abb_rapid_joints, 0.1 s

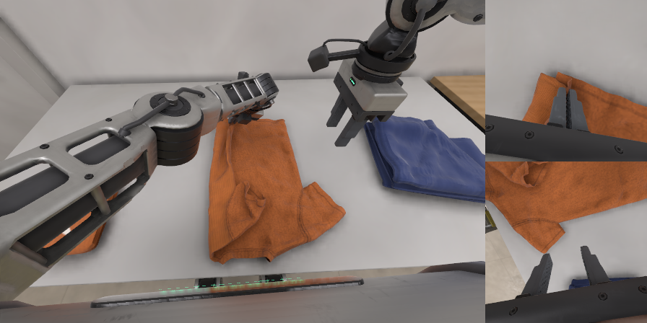R joints 129 54 -124 123 -71 77 -28, 358 -216 1012, -1 1 -100, 100 -4 -1, 45. L joints 75 -24 -110 18 -117 75 56, 602 -3 835, 39 41 -83, 14 -91 -38, 3. Torso joints 412. Base. Head -4 55. Camera 112 -5 1274, 57 -4 -82, -7 -100 0
T_ROB_R: MoveAbsJ [129.4,54.0,-124.4,123.1,-71.1,77.4,-27.6], vmax, fine, tool0;
T_ROB_R: g_MoveTo 44.8;
T_ROB_L: MoveAbsJ [75.1,-23.6,-110.3,18.2,-116.6,75.0,56.5], vmax, fine, tool0;
T_ROB_L: g_MoveTo 3.5;
Set_torso [412.0];
Set_base [0.0,0.0,0.0];
Set_head [-4.0,54.9];

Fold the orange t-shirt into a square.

T_ROB_L: MoveAbsJ [75.0,-23.8,-110.3,17.7,-116.5,75.0,56.2], vmax, fine, tool0;
T_ROB_L: g_MoveTo 0.0;
Set_base [-0.2,0.0,0.0];
Set_head [-4.0,54.8];
